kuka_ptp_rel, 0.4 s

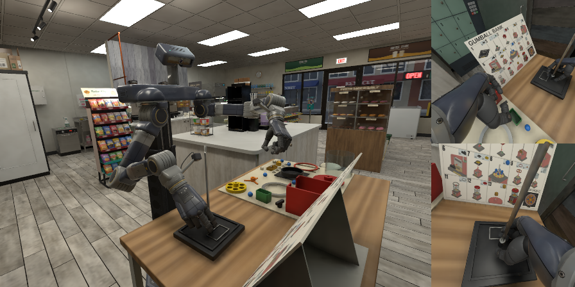R joints 95 36 -72 103 42 -68 29, 469 -398 941, 21 35 -91, 85 -53 -1, 23, tips 15 28 124, 24 66 125, 6 66 125, -10 39 64, -22 39 58. L joints 3 89 -79 51 100 -60 13, 584 -134 1104, -29 -30 -91, -76 65 3, 13, tips 17 -27 106, 18 -67 107, 6 -44 74, -10 -40 66, -21 -39 60. Torso joints 632. Base. Camera 769 -852 1314, -49 84 -22, 87 49 -4

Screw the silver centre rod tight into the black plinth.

R: PTP_REL {A1 -15.96, A2 17.02, A3 7.27, A4 -30.08, A5 40.47, A6 -12.12, A7 -53.60}
R: GRIP(23.6)
R: SET_ring({ring_x 0.1, ring_y 0.9, ring_z 1.3})
R: SET_little({little_x 0.1, little_y -0.5, little_z 1.4})
L: PTP_REL {A1 -0.02, A2 -0.05, A3 0.06, A4 -0.22, A5 0.08, A6 -0.05, A7 -0.22}
